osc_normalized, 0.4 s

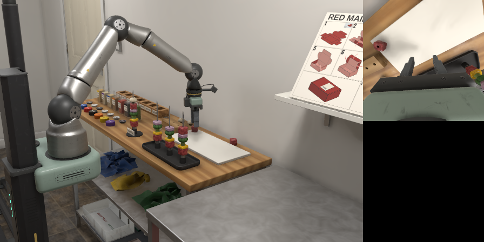R 593 -50 991, 3 -2 -100, -43 -90 1, 49. Base. Camera -403 -1340 1532, 55 77 -31, 81 -58 0

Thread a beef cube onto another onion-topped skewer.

[0.388, 0.499, -0.137, -0.096, -0.148, -0.352, 0.12, 0.000, 0.000, 0.000]
